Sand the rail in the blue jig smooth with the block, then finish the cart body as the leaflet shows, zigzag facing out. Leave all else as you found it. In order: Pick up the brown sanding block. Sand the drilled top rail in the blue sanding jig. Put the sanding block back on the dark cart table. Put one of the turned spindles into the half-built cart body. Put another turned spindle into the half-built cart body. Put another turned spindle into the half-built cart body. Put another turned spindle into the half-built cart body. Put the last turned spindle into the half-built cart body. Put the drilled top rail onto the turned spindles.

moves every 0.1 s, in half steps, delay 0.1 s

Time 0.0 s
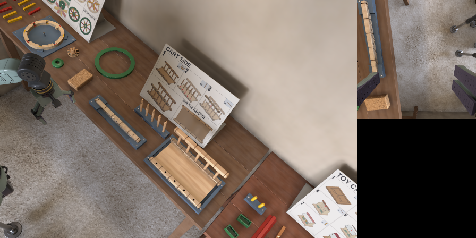C558 R424752397515599499427511433120e333729391

hold
B502502499
B506508497
B512516495
B518524492
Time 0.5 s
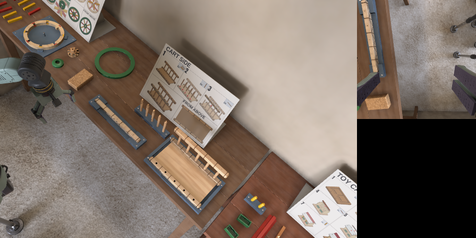C558 R424752399515599499426511433120e333729393

B524530490
B528536488
B530539487
B531541486
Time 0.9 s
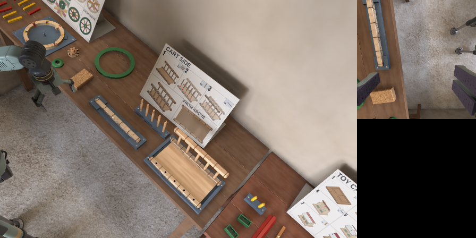C558 R421752412515599499425511435120e330729407

B531540486
B529537486
B526533488
B522529490
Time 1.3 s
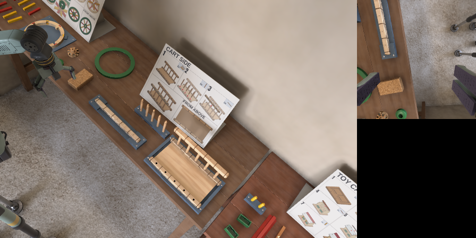C558 R419752428515599498422511438120e328729427

B517522493
B512515495
hold
hold
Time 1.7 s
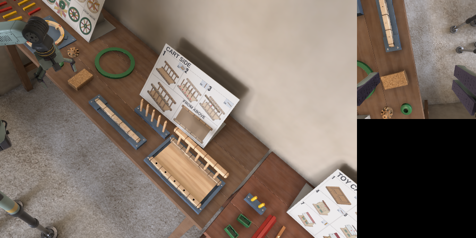C558 R418752437515599497421511440120e326729439

hold
B501501500 E493499
E472496
E439492
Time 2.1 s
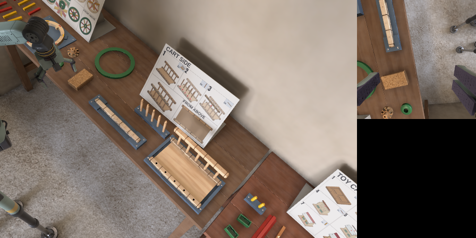C558 R418752437515599498421511440120e326729439

E405487
E380484
E372483
E381484
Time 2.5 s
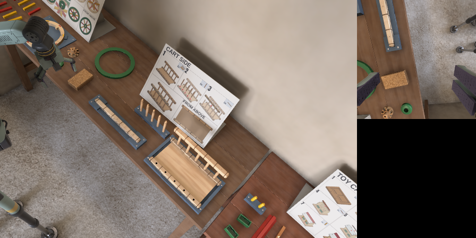C558 R418752437515599498421511440120e326729440

E408488
E444493
hold
hold
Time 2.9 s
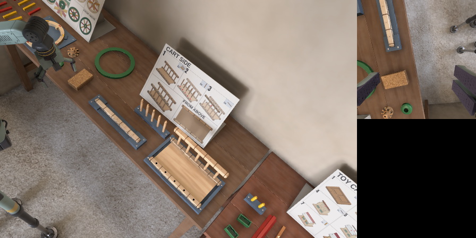C558 R418752437515599498421511440120e326729440

hold
hold
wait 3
R500504504500496500500
R500510513501488498500e496510503
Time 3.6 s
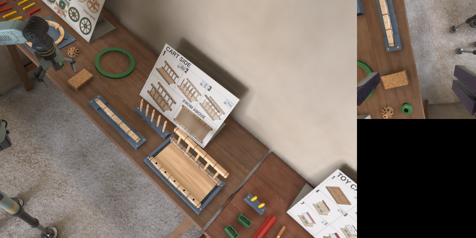C558 R418752437515599498421511440120e326729440

R502520523504476497500e497520507
R501530534504466495500e493532510
R502536543505456494500e490538511
R502542550507446490500e488548512
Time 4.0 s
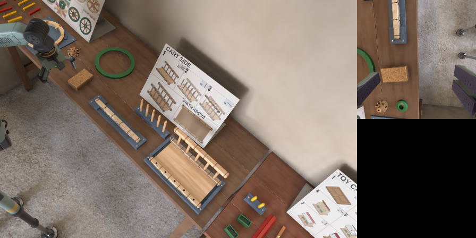C558 R418757443517598503434514426120e325733441

R504548555509440486500e486554511
R505552558509434482500e487560509
R507552559509430478500e487566509
R509552560507426472500e489572508
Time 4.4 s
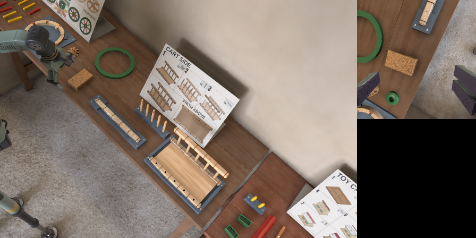C558 R419767454523596518475523406120e323744443

R511548556506428470500e488572506
R513544551505430467500e491574505
R512538544504434464500e495572502
R513532537503436461500
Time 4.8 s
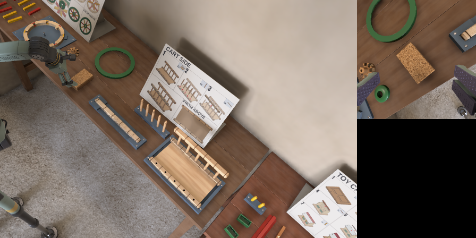C558 R421776465530589535529526408120e321758445

R513526533501444461500e495566496
R512520526500450462500e495562496
R513516519499458464500e498558495
R510510516500466469500
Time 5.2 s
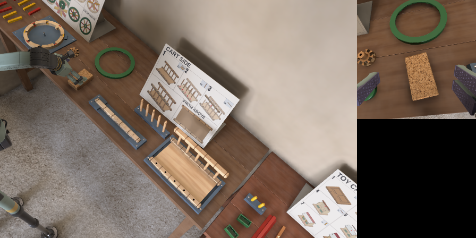C558 R424782472537579548568512427120e320772444

R508506511501474476500
R504506506499482484500
R504502502500490491500
hold
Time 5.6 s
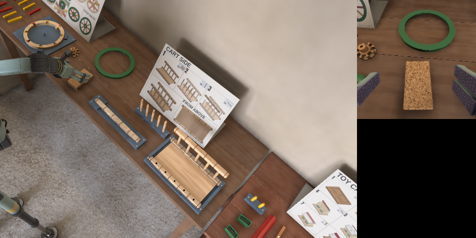C558 R425783474540574554580500440120e320779443

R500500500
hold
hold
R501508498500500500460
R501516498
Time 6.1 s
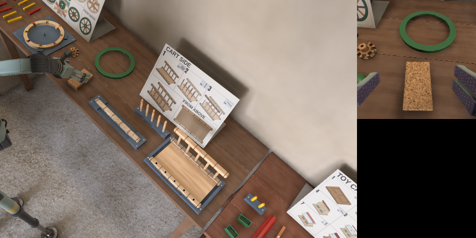C558 R425783474540573555581500441120e320779443

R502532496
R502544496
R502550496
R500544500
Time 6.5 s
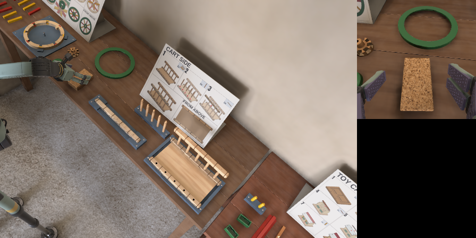C558 R426789473540573555581500441101e319783442

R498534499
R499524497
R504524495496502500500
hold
